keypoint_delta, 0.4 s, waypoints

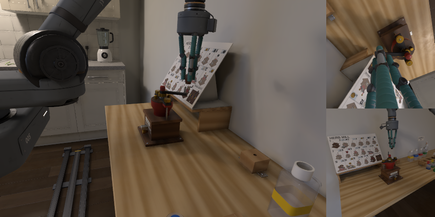R 94 119 636, 1 100 0, -84 0 -54, 23. Base. Camera 381, 1 36 93, 100 -4 0

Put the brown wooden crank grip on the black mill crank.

R495500523480501489519500514
